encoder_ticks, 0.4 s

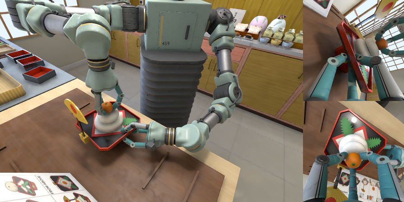R joints 103 59 -101 121 128 -105 46, 415 -289 163, 1 0 -100, 67 74 1, 33, tips 0 -24 145, 20 14 145, -22 11 146. L joints 51 2 -67 62 -65 60 -105, 461 -230 78, -24 -96 -12, -3 -11 99, 1, tips 0 8 144, 7 -7 147, -2 -7 145. Torso joints 344. Base. Camera 816 -183 515, -77 10 -63, 8 100 5
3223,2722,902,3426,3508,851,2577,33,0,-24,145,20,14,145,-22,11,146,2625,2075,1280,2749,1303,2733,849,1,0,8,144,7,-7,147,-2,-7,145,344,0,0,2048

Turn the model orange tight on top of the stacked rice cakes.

3214,2721,901,3426,3504,855,2570,18,0,7,126,-15,-11,117,21,-7,113,2637,2062,1275,2719,1304,2760,828,39,0,-20,125,-26,16,112,27,16,113,344,0,0,2048
